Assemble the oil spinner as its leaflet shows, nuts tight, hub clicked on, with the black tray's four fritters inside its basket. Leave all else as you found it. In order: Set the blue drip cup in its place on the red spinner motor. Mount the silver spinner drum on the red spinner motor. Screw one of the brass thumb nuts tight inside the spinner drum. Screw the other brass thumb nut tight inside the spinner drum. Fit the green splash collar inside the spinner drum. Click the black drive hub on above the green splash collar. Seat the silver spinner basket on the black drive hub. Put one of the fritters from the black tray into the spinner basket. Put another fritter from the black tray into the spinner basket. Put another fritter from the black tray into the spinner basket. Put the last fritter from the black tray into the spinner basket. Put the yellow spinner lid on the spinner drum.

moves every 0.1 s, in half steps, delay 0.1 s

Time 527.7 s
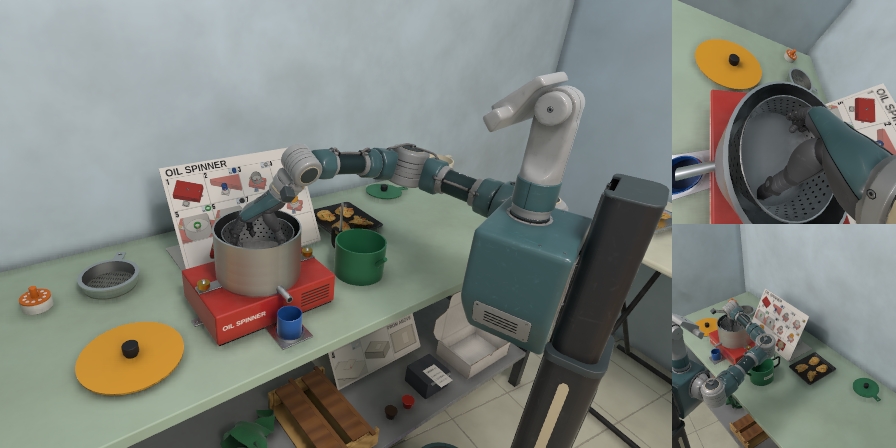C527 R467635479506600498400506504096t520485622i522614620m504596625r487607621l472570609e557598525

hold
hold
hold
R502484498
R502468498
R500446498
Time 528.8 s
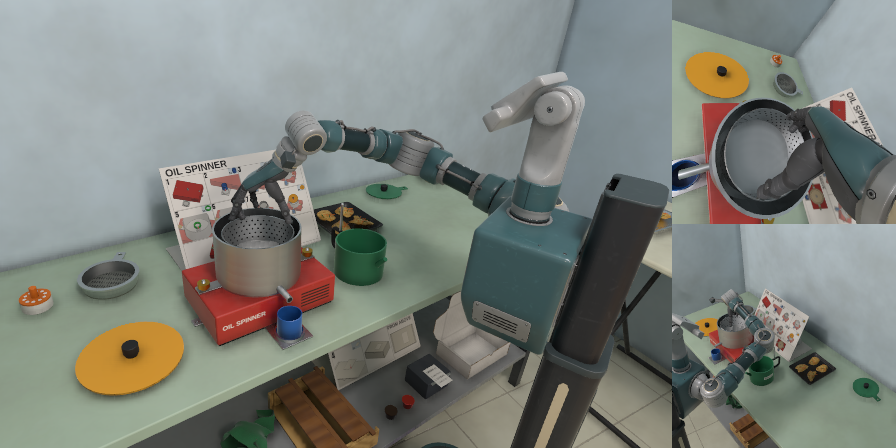C527 R469615482505600498401505514096t520484622i522614620m504596625r487607621l472570609e557589524

R558476590502540500500e556480550
R560492593502540500500
R560504593502540500500
R560510591502540500500
R558514590502540500500
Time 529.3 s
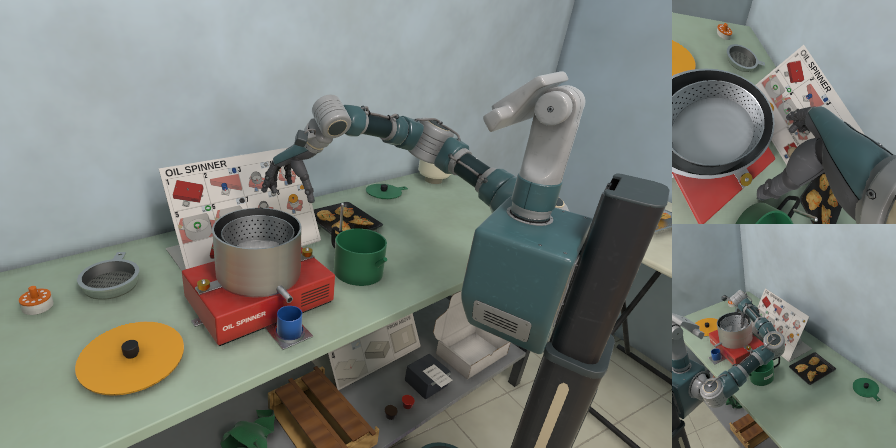C527 R484611505504600498412504547096t520484622i522614620m504596625r487607621l472570609e571584536

R558518590502540500500
R558520590502540498500e556508534
R558522590502540498500e559506531
R558520590502540500500
R558522590502540500500
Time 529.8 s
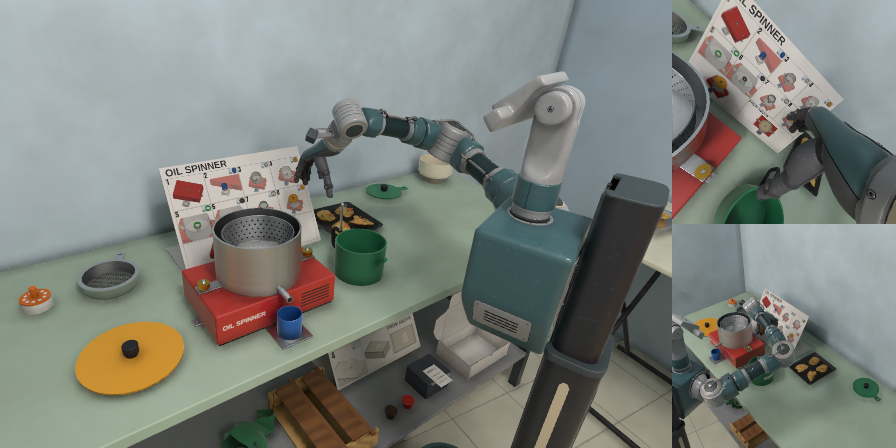C527 R499616529503600497434504575096t520484622i522614620m504596625r487607621l472570609e586586545

R558522590502540500500
R558524590502540500500
R558526590502540500500e551512518
R558528590504540500500
R556530588504540500500
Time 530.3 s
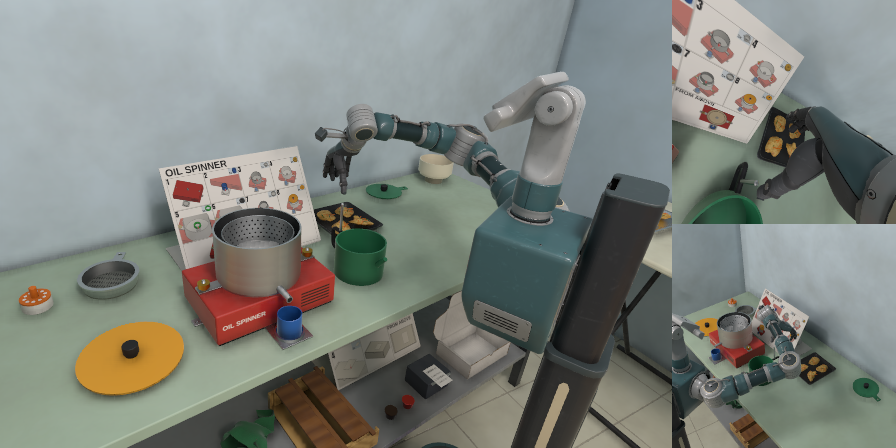C527 R513622553501600498464503593096t520484622i522614620m504596625r487607621l472570609e599590551

R556536586502540500500
R556540586502540500500
R554546584502540500500e530516507
R551554578502540500500
R547562572502540500500
